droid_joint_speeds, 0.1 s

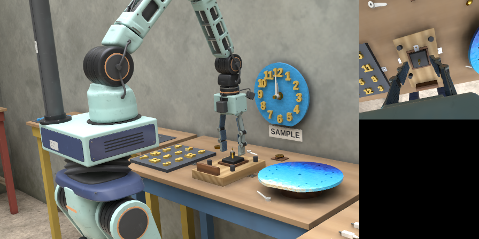R joints 5 40 3 116 -3 25 -3, 461 -11 86, 0 1 -100, 5 -100 -2, 68. Torso joints 420. Base. Camera -623 -1126 535, 60 77 -21, 77 -63 -8

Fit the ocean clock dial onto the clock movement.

[0.91, -0.40, 0.49, 0.19, 0.38, 0.09, -0.65, 0.79, -0.001, 0.000, 0.000, 0.00]
